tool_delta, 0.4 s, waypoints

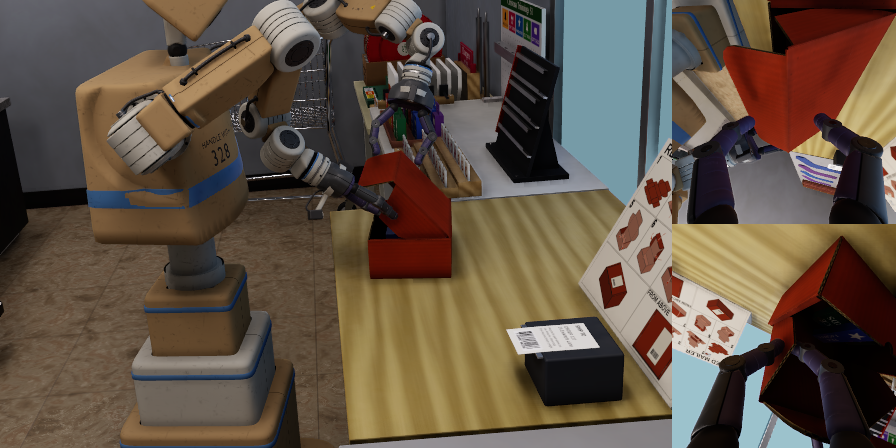R 62 540 1529, 80 60 1, -28 37 89, 0, tips 0 -7 145, 0 8 147. L 91 462 1669, -30 86 -42, 95 28 -12, 69, tips 0 43 146, 0 -43 147. Base. Camera 669, -2 34 94, 100 7 0

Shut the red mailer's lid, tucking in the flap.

R502501501500502499500t500515493i500471481 L498502529498500500501t500500500i500500500 B500500500
